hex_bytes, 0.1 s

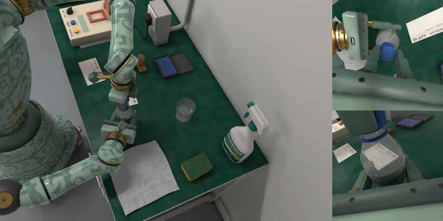R -61 869 474, 17 26 95, 98 1 -18, 55. L -64 777 456, 0 100 0, 28 0 96, 30. Camera 921, 9 87 49, 100 -10 0

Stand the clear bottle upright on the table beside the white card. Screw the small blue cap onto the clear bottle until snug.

8008008008008008008B08018008008007F7A8AD00
